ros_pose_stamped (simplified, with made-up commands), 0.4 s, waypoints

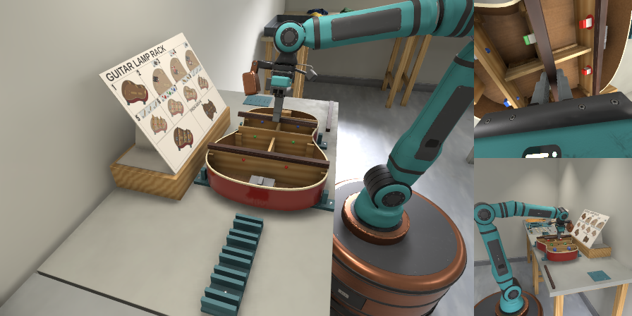R 514 36 141, 13 31 -94, 28 90 34, 15. Camera 635 788 549, 0 -80 -60, -100 1 -2
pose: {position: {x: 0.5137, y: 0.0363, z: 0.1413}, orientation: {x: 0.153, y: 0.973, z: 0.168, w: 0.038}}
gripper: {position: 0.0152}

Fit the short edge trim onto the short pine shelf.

pose: {position: {x: 0.5138, y: 0.0365, z: 0.1212}, orientation: {x: 0.152, y: 0.973, z: 0.170, w: 0.040}}
gripper: {position: 0.0083}
